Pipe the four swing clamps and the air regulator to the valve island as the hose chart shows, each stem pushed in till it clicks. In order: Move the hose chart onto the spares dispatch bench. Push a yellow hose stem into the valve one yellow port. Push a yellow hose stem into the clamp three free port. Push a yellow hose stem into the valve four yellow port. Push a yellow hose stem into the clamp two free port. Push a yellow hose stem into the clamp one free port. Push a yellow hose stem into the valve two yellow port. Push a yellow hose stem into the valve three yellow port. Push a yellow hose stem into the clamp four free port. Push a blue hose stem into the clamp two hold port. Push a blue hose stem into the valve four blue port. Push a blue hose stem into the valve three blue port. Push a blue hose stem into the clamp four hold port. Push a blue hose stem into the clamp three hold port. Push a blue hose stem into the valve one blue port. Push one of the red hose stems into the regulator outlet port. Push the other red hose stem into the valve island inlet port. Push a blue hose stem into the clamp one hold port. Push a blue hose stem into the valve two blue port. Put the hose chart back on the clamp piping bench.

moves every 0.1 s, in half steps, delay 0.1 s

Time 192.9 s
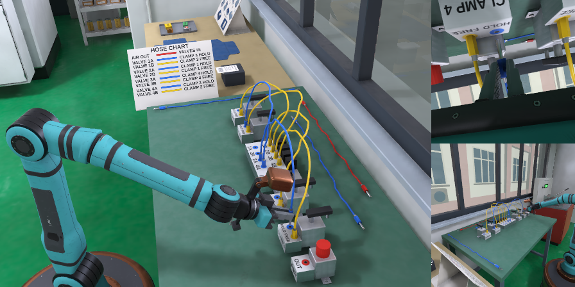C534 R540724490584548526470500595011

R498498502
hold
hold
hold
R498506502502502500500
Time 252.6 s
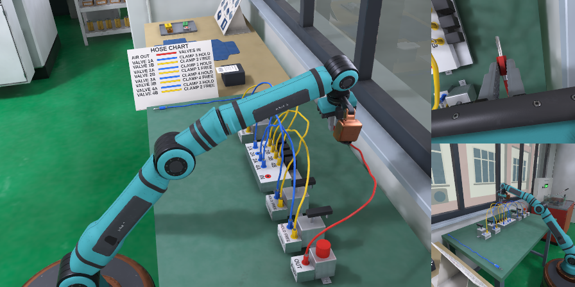C534 R584693557507597523597489519013

R408384425468466475500
R401392428467466475500
R390402431466466473500
R384414437467468471500
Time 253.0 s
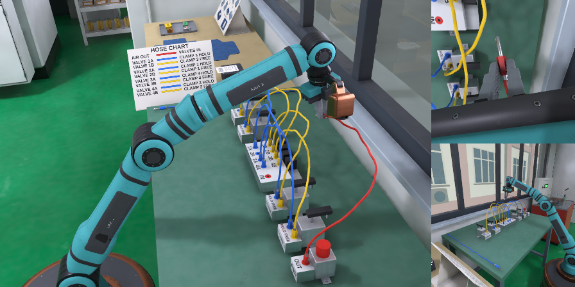C534 R570673544517598508589481541013

R382436445466468471500
R379454453464470470500
R380480462462470471500
R380504473460470470500
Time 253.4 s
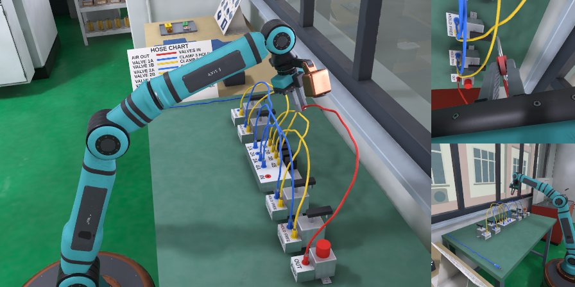C534 R550661535533594493576478562013

R382532484458468469500
R388560499460466467500
R397584511460464467500
R413604524461464465500
